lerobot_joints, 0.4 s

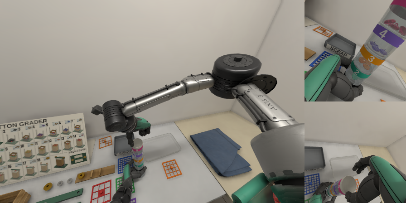R joints 114 29 -110 119 77 -100 136, 415 -101 262, 0 -1 -100, 64 -77 1, 56, tips 15 11 124, 24 82 125, 6 82 126, -10 41 66, -22 40 59. L joints 16 22 -66 96 -46 -32 151, 416 -115 45, 30 -86 -40, -94 -33 0, 27, tips 15 -22 123, 23 -62 124, 7 -67 124, -11 -44 56, -22 -42 51. Torso joints 332. Base. Camera 105 -36 616, 80 -35 -48, -39 -92 2
{"right_j1.pos": 114.5, "right_j2.pos": 29.4, "right_j3.pos": -110.5, "right_j4.pos": 118.9, "right_j5.pos": 76.7, "right_j6.pos": -100.2, "right_j7.pos": 135.9, "right_grip.pos": 59, "right_thumb_x.pos": 14.8, "right_thumb_y.pos": 10.7, "right_thumb_z.pos": 124.0, "right_index_x.pos": 23.5, "right_index_y.pos": 82.2, "right_index_z.pos": 125.4, "right_middle_x.pos": 6.4, "right_middle_y.pos": 82.0, "right_middle_z.pos": 125.6, "right_ring_x.pos": -9.7, "right_ring_y.pos": 40.6, "right_ring_z.pos": 65.8, "right_little_x.pos": -21.6, "right_little_y.pos": 39.6, "right_little_z.pos": 59.2, "left_j1.pos": 16.0, "left_j2.pos": 21.8, "left_j3.pos": -65.8, "left_j4.pos": 95.6, "left_j5.pos": -46.5, "left_j6.pos": -32.3, "left_j7.pos": 150.7, "left_grip.pos": 28, "left_thumb_x.pos": 15.0, "left_thumb_y.pos": -22.2, "left_thumb_z.pos": 123.1, "left_index_x.pos": 23.3, "left_index_y.pos": -62.2, "left_index_z.pos": 124.4, "left_middle_x.pos": 7.3, "left_middle_y.pos": -66.6, "left_middle_z.pos": 124.2, "left_ring_x.pos": -10.5, "left_ring_y.pos": -44.1, "left_ring_z.pos": 56.0, "left_little_x.pos": -22.1, "left_little_y.pos": -42.1, "left_little_z.pos": 50.9, "t1.pos": 332.4, "forward.pos": 0.0, "left.pos": 0.0, "turn_left.pos": 0.0}

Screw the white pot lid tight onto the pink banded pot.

{"right_j1.pos": 120.4, "right_j2.pos": 32.2, "right_j3.pos": -109.6, "right_j4.pos": 124.0, "right_j5.pos": 82.1, "right_j6.pos": -101.7, "right_j7.pos": 136.4, "right_grip.pos": 59, "right_thumb_x.pos": 14.4, "right_thumb_y.pos": 10.8, "right_thumb_z.pos": 124.0, "right_index_x.pos": 23.5, "right_index_y.pos": 82.4, "right_index_z.pos": 125.4, "right_middle_x.pos": 6.3, "right_middle_y.pos": 82.1, "right_middle_z.pos": 125.6, "right_ring_x.pos": -9.8, "right_ring_y.pos": 40.7, "right_ring_z.pos": 66.2, "right_little_x.pos": -21.5, "right_little_y.pos": 38.6, "right_little_z.pos": 60.0, "left_j1.pos": 15.7, "left_j2.pos": 21.6, "left_j3.pos": -65.6, "left_j4.pos": 95.3, "left_j5.pos": -47.0, "left_j6.pos": -31.9, "left_j7.pos": 151.4, "left_grip.pos": 39, "left_thumb_x.pos": 14.7, "left_thumb_y.pos": -15.7, "left_thumb_z.pos": 123.4, "left_index_x.pos": 23.1, "left_index_y.pos": -70.0, "left_index_z.pos": 124.4, "left_middle_x.pos": 7.3, "left_middle_y.pos": -73.6, "left_middle_z.pos": 124.3, "left_ring_x.pos": -10.5, "left_ring_y.pos": -43.0, "left_ring_z.pos": 57.4, "left_little_x.pos": -21.4, "left_little_y.pos": -41.4, "left_little_z.pos": 51.8, "t1.pos": 333.4, "forward.pos": 0.0, "left.pos": 0.0, "turn_left.pos": 0.0}
